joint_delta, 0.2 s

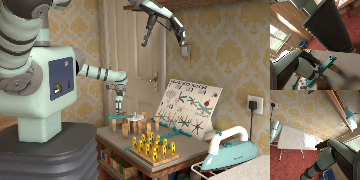R joints 120 69 -78 107 -119 103 -147, 453 -146 538, 0 0 -100, 100 0 0, 81, tips 13 -10 103, 18 89 104, 3 90 105. L joints -48 65 32 94 145 -101 -76, 131 542 135, 0 -1 -100, -23 97 0, 20, tips 13 -23 105, 18 -56 105, 4 -55 106. Torso joints 335. Base. Camera 534 -905 567, -20 96 -20, 98 20 -3

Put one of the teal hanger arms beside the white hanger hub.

L522489476488480507490501t500500500i500500500m500500500
